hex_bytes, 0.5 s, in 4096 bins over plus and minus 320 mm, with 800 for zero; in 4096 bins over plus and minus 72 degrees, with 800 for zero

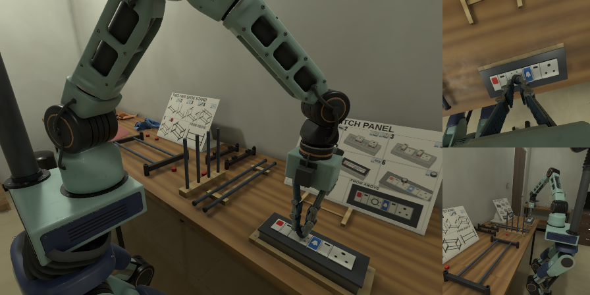R 196 354 411, 0 100 1, 74 1 -67, 14. Base. Camera 445, 0 36 93, 100 -1 0

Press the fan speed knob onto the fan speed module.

8008007BE8047FC7FFE1C800800800
